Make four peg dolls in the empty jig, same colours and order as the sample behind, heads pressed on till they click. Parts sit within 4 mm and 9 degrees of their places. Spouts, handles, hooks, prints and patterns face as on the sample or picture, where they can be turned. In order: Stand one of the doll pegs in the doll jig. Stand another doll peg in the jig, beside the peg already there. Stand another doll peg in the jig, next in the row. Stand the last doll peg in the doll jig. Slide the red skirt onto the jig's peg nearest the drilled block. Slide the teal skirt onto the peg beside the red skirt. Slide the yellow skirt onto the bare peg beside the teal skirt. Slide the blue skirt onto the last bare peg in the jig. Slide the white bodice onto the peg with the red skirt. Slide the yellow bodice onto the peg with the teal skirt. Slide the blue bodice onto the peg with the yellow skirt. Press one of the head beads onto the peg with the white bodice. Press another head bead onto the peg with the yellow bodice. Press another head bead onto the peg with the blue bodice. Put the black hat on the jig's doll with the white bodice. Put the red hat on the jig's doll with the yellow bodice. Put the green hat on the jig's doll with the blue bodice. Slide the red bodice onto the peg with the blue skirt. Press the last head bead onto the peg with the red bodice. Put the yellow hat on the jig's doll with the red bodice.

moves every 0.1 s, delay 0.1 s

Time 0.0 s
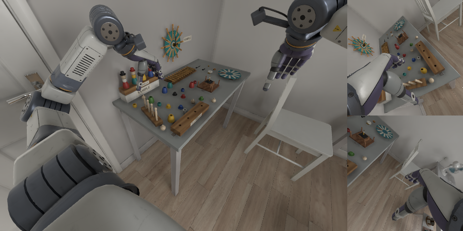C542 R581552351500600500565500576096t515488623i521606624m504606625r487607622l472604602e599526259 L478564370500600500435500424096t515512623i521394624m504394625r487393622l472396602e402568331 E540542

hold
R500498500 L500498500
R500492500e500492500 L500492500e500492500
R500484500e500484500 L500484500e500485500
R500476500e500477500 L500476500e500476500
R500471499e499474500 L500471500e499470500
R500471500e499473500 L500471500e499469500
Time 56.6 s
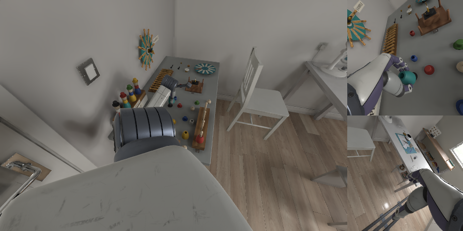C548 R630550296500600500594500533096t515488623i521606624m504606625r487607622l472604602e600524207 L499644413500600500504500400034t515478624i524430625m506429625r490459556l478459551e457625324 E571548

L540484453499520499500e494501492
L540483453499520500500
L540484453499521500500
L540484454499521500500
L540484454499521499500
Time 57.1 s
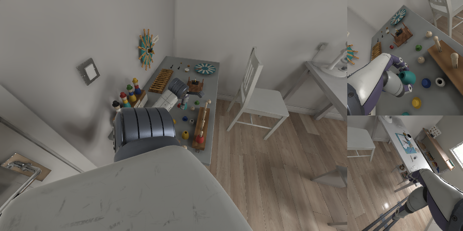C548 R630550296500600500594500533096t515488623i521606624m504606625r487607622l472604602e600524207 L520635389499600501468501405034t515478624i524430625m506429625r490457556l478459551e455626320 E571548

L540485455499520499500
L538487456499520500500
L534490461499520500500
L528492468500520500500
L519497478500516499500
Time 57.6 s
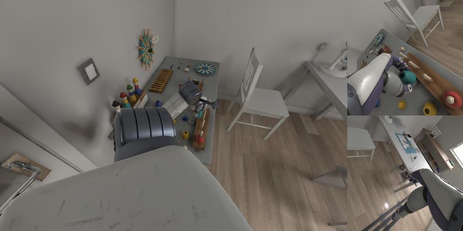C548 R630550296500600500594500533096t515488623i521606624m504606625r487607622l472604602e600524207 L536630370499600500441500419034t515478624i524430625m506429625r490457556l478459551e458626322 E571548

L512500486500511499500
L506502493499506499500
hold
hold
hold
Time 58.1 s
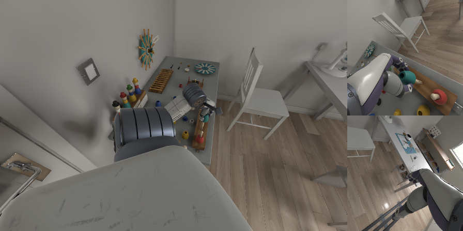C548 R630550296500600500594500533096t515488623i521606624m504606625r487607622l472604602e600524207 L542629364500600500428500430034t515478624i524430625m506429625r490457556l478459551e458625324 E571548

L499504501
L499508501
L499512501
L500516500
L500522500
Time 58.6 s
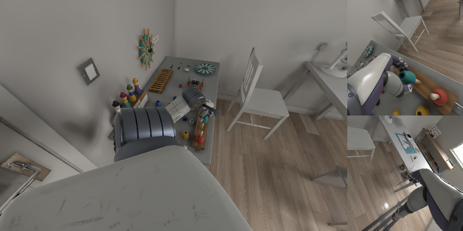C548 R630550296500600500594500533096t515488623i521606624m504606625r487607622l472604602e600524207 L541632364500600500428500430034t515478624i524430625m506429625r490457556l478459551e457626322 E571548

L500528500
L500532500
L500534500
L500530499t502485497
L500524499
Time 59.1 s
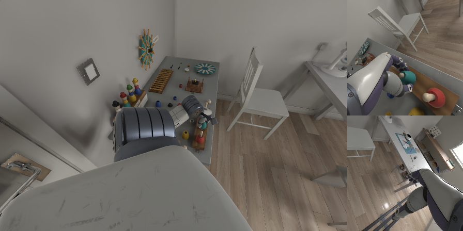C548 R630550296500600500594500533096t515488623i521606624m504606625r487607622l472604602e600524206 L541646364500600500428500430034t515478624i524430625m506429625r490457556l478459551e454627315 E571548

L500515500
L500509500
hold
L500502500
hold
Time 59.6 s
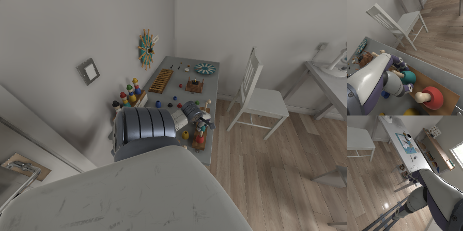C548 R630550296500600500594500533096t515488623i521606624m504606625r487607622l472604602e600524207 L541652364500600500429500430034t516479624i524430625m506429625r490457556l478459551e453628311 E571548

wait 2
L500499500t500492499i499504499m500504499
L500497500t500499500i500501500m500501500
L500493500t500502500i500498500m500498500
L500488500t500504500i500496500m500496500
L500480500t500509500i500489500m500490500r500501502l500501501
L500471500500500501500m500491500r500503503l501503503
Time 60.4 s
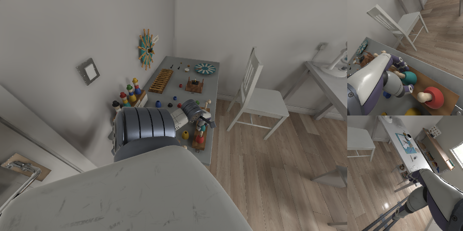C548 R630550296500600500594500533096t515488623i521606624m504606625r487607622l472604602e600524206 L541649364500600500429500430041t516482624i524427625m506426625r490457556l478459551e453628312 E571548

L500459500t499505500r500502506l501502505
L497453500r500501504e507492527
L484459496l500500502
L470471491r500500502l500500502
L458495486
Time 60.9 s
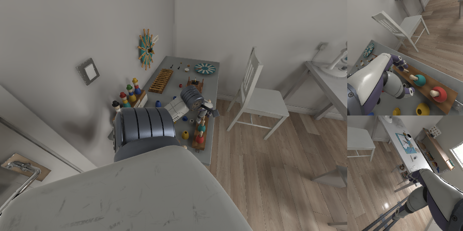C548 R630550296500600500594500533096t515488623i521606624m504606625r487607622l472604602e600524206 L536630362500600500429500430056t515489624i524418625m506418625r490459562l478461556e453624320 E571548

L455514485r500500502
L459531487r500500502l501500502
L468537490
L479539494r500500502l500500502
L488534497
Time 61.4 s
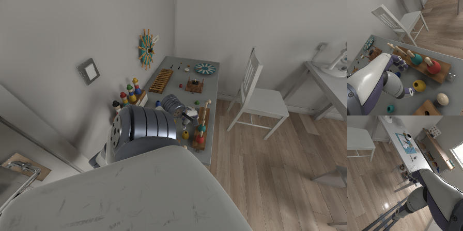C548 R630550296500600500594500533096t515488623i521606624m504606625r487607622l472604602e600524207 L519642357500600500429500430056t515489624i524418625m506418625r490459565l479461559e437622298 E571548

L495525499
L498516499
L500508500
hold
hold
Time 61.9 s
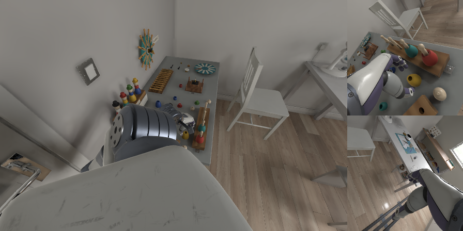C548 R630550296500600500594500533096t515488623i521606624m504606625r487607622l472604602e600524207 L518649357499600500429500430056t515489624i524418625m506418625r490459566l478461560e436622293 E571548

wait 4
L501499500
hold
hold
hold
L500511500t500495500i500505500m500505500
L499522499e495497495
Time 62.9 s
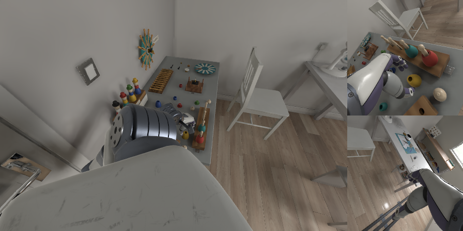C548 R630550296500600500594500533096t515488623i521606624m504606625r487607622l472604602e600524207 L518649357500600500429500430056t515489624i524418625m506418625r490459566l478461560e436622293 E571548

L499528499t500495500i500505500m500505500e490493498
L499524499t500496500i500505500m500505500e491493500
L500518500t500496500i500505500m500505500
L500512500t500496500i500505500m500505500
Lt500496500i500505500m500505500
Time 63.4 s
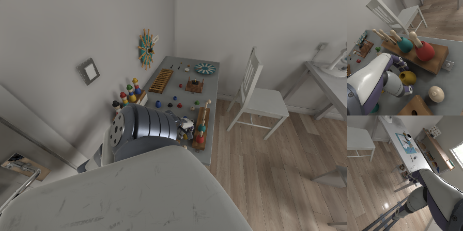C548 R630550296500600500594500533096t515488623i521606624m504606625r487607622l472604602e600524206 L518659356499600500429499430040t515482625i524427625m506427625r490459566l478461560e434620292 E571548

L500502500t500496500i500505500m500505500
Lt500501500i500502500m500499500
Lt500493498i499502499m500502499l501500499
Lt501486497i499505498m500505498r500500497l501500497
L500500500t502481496i499508498m500508498
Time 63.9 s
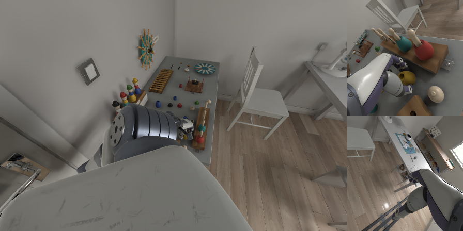C548 R630550296500600500594500533096t515488623i521606624m504606625r487607622l472604602e600524207 L518660356500600500429500430035t515480624i524430625m506429625r490459565l479461559e434620292 E571548

L500497500l501500497
L501493501r500500497l501500497
L503486503m499509497
L507480506r499500497l500500498
L513474512r499500497l500500498
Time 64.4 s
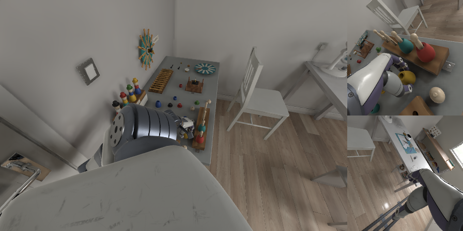C548 R630550296500600500594500533096t515488623i521606624m504606625r487607622l472604602e600524207 L519656357500600500428500430034t515479624i524430625m506430625r490460560l480461554e435620295 E571548

L519471516
L525466522
L528464525t501483496r500499498l500499499
L531462528
L532462528
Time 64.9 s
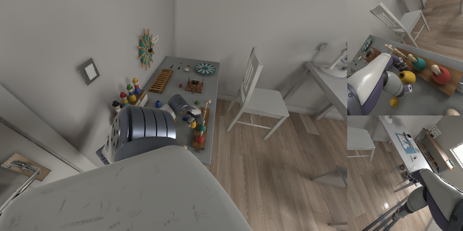C548 R630550296500600500594500533096t515488623i521606624m504606625r487607622l472604602e600524206 L530640367500600500429500430034t515479624i524430625m506430625r490459557l479460552e445623315 E571548

L532464529r500499499l500499499
L531469528
L528478525
L524487520r500499499l500499499
L516498513
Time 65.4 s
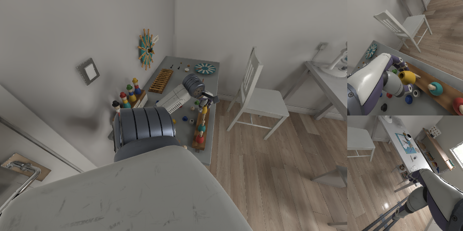C548 R630550296500600500594500533096t515488623i521606624m504606625r487607622l472604602e600524206 L543628379499600500429499430034t515479624i524430625m506430625r490458557l478459551e458619333 E571548

L508505507
hold
L500504500
L500501500
hold
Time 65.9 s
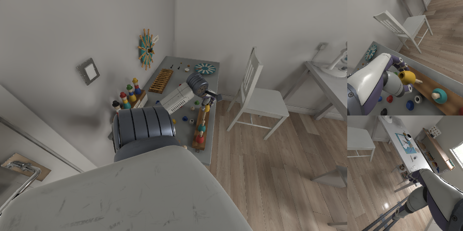C548 R630550296500600500594500533096t515488623i521606624m504606625r487607622l472604602e600524207 L546629381499600500429500430034t515479624i524430625m506430625r490458556l478458551e462619336 E571548

hold
L501503500
L501507499
L501513499
L500516500
L500522500t500484496r499499500
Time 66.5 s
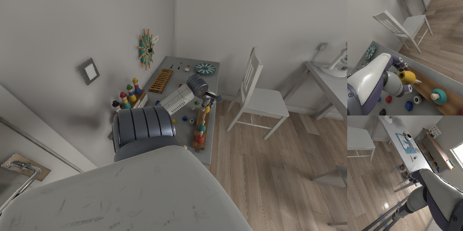C548 R630550296500600500594500533096t515488623i521606624m504606625r487607622l472604602e600524207 L546632381499600500429499430034t515479624i524430625m506430625r490458556l478458551e461620334 E571548

L500527500
L500533500
L500534500
L500530500
L500524500
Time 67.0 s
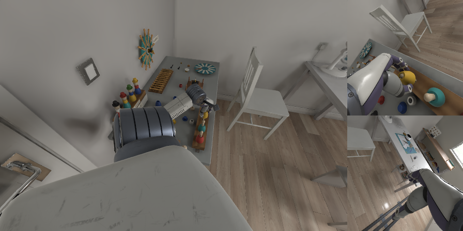C548 R630550296500600500594500533096t515488623i521606624m504606625r487607622l472604602e600524207 L546644381499600500429499430034t514479624i524430625m506430625r489457556l478458551e460623329 E571548

L500516500
L500510500
hold
hold
hold
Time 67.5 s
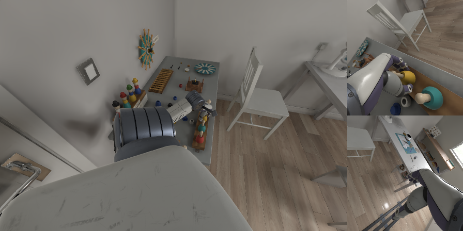C548 R630550296500600500594500533096t515488623i521606624m504606625r487607622l472604602e600524207 L547652381499600500428500430034t514479624i524430625m506430625r489457556l478458551e459624326 E571548

hold
hold
hold
hold
Lt501484497
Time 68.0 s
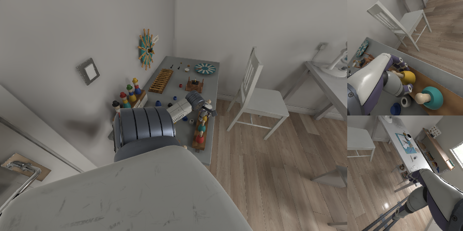C548 R630550296500600500594500533096t515488623i521606624m504606625r487607622l472604602e600524207 L547652381500600500429500430034t514479624i524430625m506430625r489457556l478458551e459624326 E571548

L500499500t501492499i499504499m500504499
L500497500t500501500i500499500m500499500
L500492500500499500500t500502500i500497500m500497500
L500487500500498500500t500504500i500496500m500496500
L500476500500496500500t500509500i500489500m500490500r500502502l500501502
L498468501500495500500t500507500i500491500r501503504l500501503
L490462505500494500500r500502506l501502506
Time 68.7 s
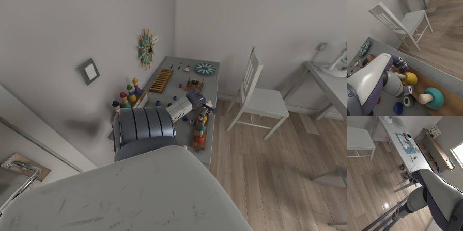C548 R630550296500600500594500533096t515488623i521606624m504606625r487607622l472604602e600524207 L546645381500600500431500428049t514486624i524422625m506422625r490458557l478459552e460623329 E571548

L479465511500494500500l501500504
L465478519500494500500t501500500r500500503l500500502
L454494525500494500500r500500502l500500502
L447505529500494500500r500500502
L445508530500494500500r500500502
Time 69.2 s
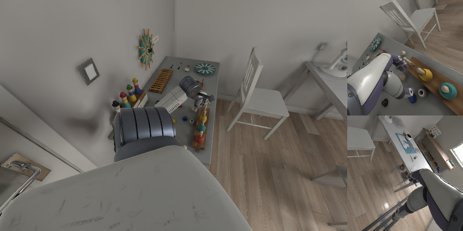C548 R630550296500600500594500533096t515488623i521606624m504606625r487607622l472604602e600524207 L535634388500600500438500422055t515488624i524419625m506418625r490460563l478460556e456621330 E571548

L445509530500494500500r500500502l501500502
L446510529500494500500r500500502
L446511529500494500500
L446512529500494500500l500501501
L446512529500494501500
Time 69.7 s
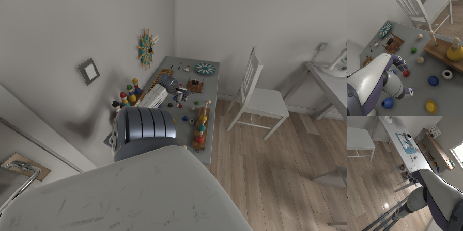C548 R630550296500600500594500533096t515488623i521606624m504606625r487607622l472604602e600524207 L509639402501600500445500416055t515488624i524419625m506418625r490460566l479460559e445619323 E571548

L447512529500494501500
L449512529501494501500
L451513528501493500500
L457513524501493500500
L464512519500494500500
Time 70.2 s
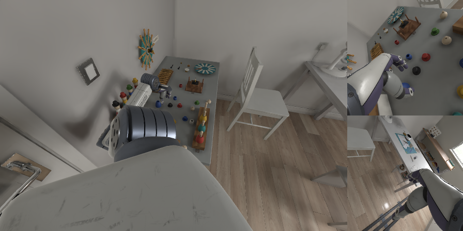C548 R630550296500600500594500533096t515488623i521606624m504606625r487607622l472604602e600524206 L482645416500600500455500411055t515488624i524419625m506418625r490460566l478461560e440615322 E571548

L476510512500495500500
L486508507
L494506503
hold
hold
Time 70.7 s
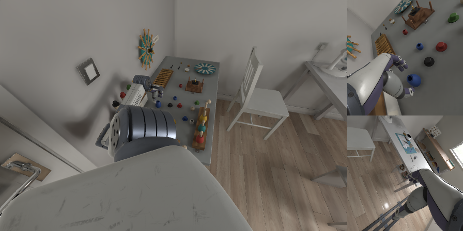C548 R630550296500600500594500533096t515488623i521606624m504606625r487607622l472604602e600524206 L474649421501600500460500408055t515488624i524419625m506418625r490460566l478461560e439615322 E571548

L500500500
hold
L500506500t500495500i500505500m500505500
L501516500
L501524499t500495500i500505500m500505500
L501525499t500496500i500505500m500505500
L500520500t500496500i500505500m500505500
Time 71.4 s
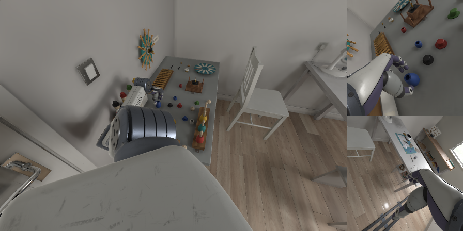C548 R630550296500600500594500533096t515488623i521606624m504606625r487607622l472604602e600524207 L474654421500600500460500408046t515484624i524423625m506423625r490460566l478461560e440616322 E571548

L500515500i500505500m500505500
L500509500t500496500i500504500m501505500
Lt500496500i500505500m501505500
Lt500498500i499500500m500501500
L499501500500499501500t500491499i499503500m500503499r500500498l501500498
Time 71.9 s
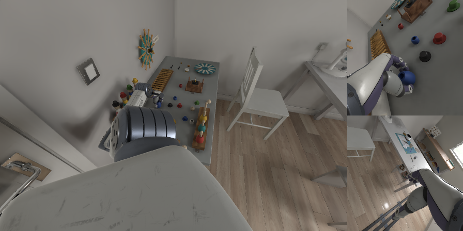C548 R630550296500600500594500533096t515488623i521606624m504606625r487607622l472604602e600524207 L474660421500600500460500408036t515480624i524430625m507429625r490460566l478461560e442618321 E571548

Lt501484497i499505499m499506498r500500497
Lt501483496i499507498m500507497l501499497
L500499500t502482496i499510498m500510497r500500497
L501496500500501500500r500500497l501500497
L504490499t501483496l500500498
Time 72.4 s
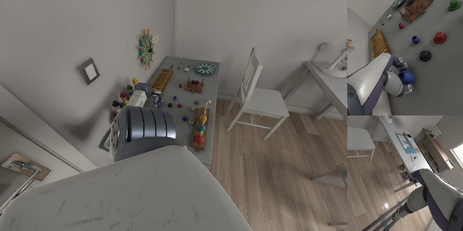C548 R630550296500600500594500533096t515488623i521606624m504606625r487607622l472604602e600524207 L474660421500600500461500408034t515478624i524430625m506429625r490460562l479460557e442618321 E571548

L509484497500502500500i499509498r500500497l500500498
L518481495500502500500l500500498
L527479492
L538479490500502500500r500499497l500499498
L545479487500502500500
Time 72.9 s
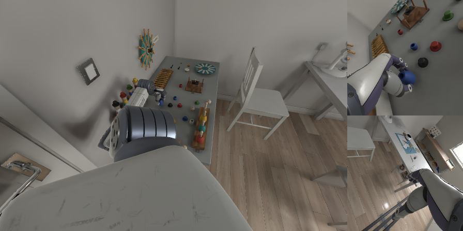C548 R630550296500600500594500533096t515488623i521606624m504606625r487607622l472604602e600524207 L481652419500600500459500409033t515479624i524431626m507430625r490460559l479460553e442617322 E571548

L551480486500503499500
L553480485t502482496r500499499l500499499
L553480485499502500500
L554480485499502500500
L554481485500502500500m499509497r500499499
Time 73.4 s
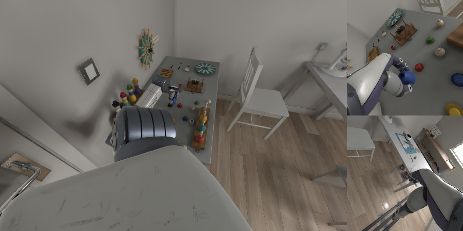C548 R630550296500600500594500533096t515488623i521606624m504606625r487607622l472604602e600524207 L505643412500600500455500411033t515479624i524431626m507430625r490458557l478459551e450619327 E571548

L554481485500502500500
L554480485500502500500
L554480485499503500500
L553481485
L551482486500502500500
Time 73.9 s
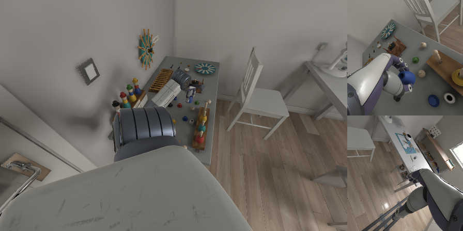C548 R630550296500600500594500533096t515488623i521606624m504606625r487607622l472604602e600524207 L528635406500600500453500412033t516479624i524431626m506430625r490458556l478459551e459619334 E571548

L546485487500502499500
L539489489500502499500
L529495491500502499500
L519500495500502500500
L510503497
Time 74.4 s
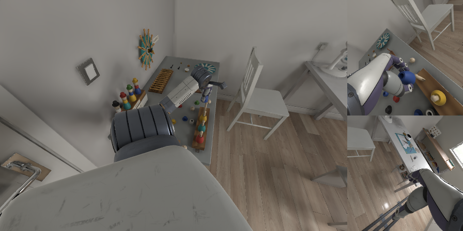C548 R630550296500600500594500533096t515488623i521606624m504606625r487607622l472604602e600524207 L549628400500600500450500414033t516479624i524431626m506430625r490458556l478459551e473617342 E571548

hold
hold
L500500500
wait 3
L501503500
L501508500
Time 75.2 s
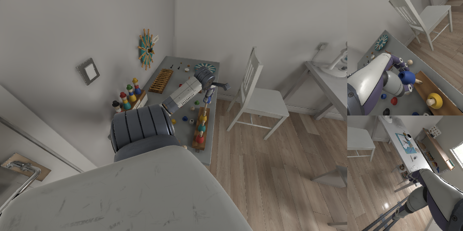C548 R630550296500600500594500533096t515488623i521606624m504606625r487607622l472604602e600524206 L551629399500600500449500414033t516479624i524431626m506430625r490458556l478459551e473617342 E571548

L501513500
L500516500
L500522500
L500528500
L500532500
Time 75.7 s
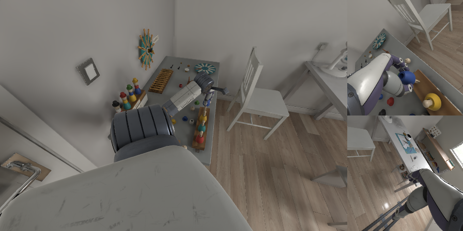C548 R630550296500600500594500533096t515488623i521606624m504606625r487607622l472604602e600524207 L551637399500600500449500414033t516479624i524431626m506430625r490458556l478459551e473619340 E571548

L500533500
L500530500
L500525500
L500516500
L500510500
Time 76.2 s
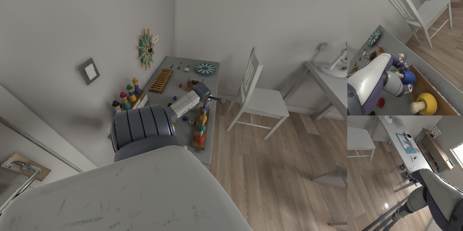C548 R630550296500600500594500533096t515488623i521606624m504606625r487607622l472604602e600524206 L551650399500600500449500414033t516479624i524431626m506430625r490458556l478459551e471623335 E571548

hold
hold
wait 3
L499501500
hold
hold
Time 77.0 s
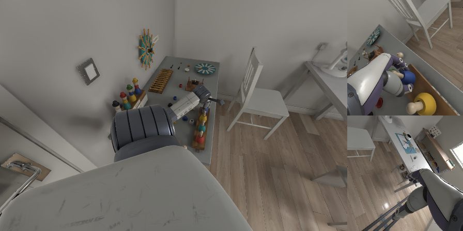C548 R630550296500600500594500533096t515488623i521606624m504606625r487607622l472604602e600524207 L551652399500600500449500414033t516479624i524431626m506430625r490458556l478459551e471623334 E571548

hold
L501500500t500487497i499507498m500507498
L501498500t500496499i500502499m500502499
L500494501500499500500t500501500i500499500m500499500
L500489501500499499500t500503500i500496500m500497500
L500479501499498498500t500504500i500495500m500495500
L499470500498498497500
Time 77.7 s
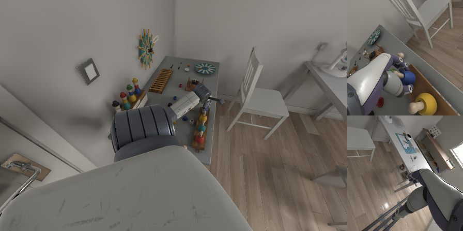C548 R630550296500600500594500533096t515488623i521606624m504606625r487607622l472604602e600524206 L551649399501600500450500414039t515481624i524428625m506427625r490458556l478459551e472623335 E571548

L498459500498497497500t500501500i500496500r500500503l500501501
L495454497498497497500r500501504l501502505e499490513
L483465486498497497500r500502507l500501504
L469484475498497497500
L460507468498497497500r500500504l500500502
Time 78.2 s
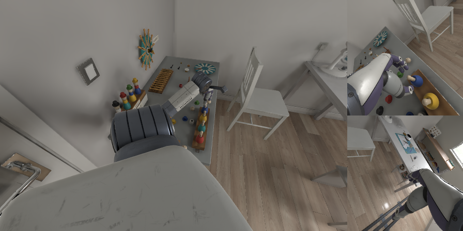C548 R630550296500600500594500533096t515488623i521606624m504606625r487607622l472604602e600524206 L549633398505600498453500412044t515483624i524423625m506424625r490459560l478460555e471620338 E571548

L459520469498497497500r500500502
L465531474498497497500r500500502
L472537479498497497500l500500502
L481537486499497497500r500500502
L489533491499497498500
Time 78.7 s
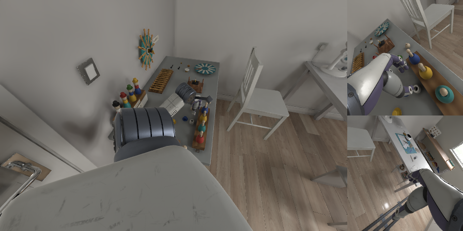C548 R630550296500600500594500533096t515488623i521606624m504606625r487607622l472604602e600524207 L532644384512599495458500409044t515483624i524423625m506424625r490460565l478460558e454627315 E571548

L495525496499498498500l501500501
L498517498l501501501
L499509500499499499500
hold
hold
